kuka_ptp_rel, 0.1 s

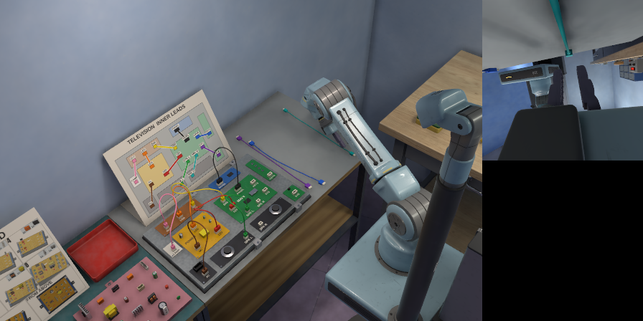R joints 16 67 -21 72 -37 110 -62, 475 -271 41, -78 7 -62, -9 -100 0, 20. Torso joints 574. Base. Camera -267 877 1343, 53 -46 -71, -71 -70 -7

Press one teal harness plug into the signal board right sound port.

PTP_REL {A1 0.01, A2 -0.07, A3 -0.02, A4 0.18, A5 0.06, A6 -0.17, A7 0.06}
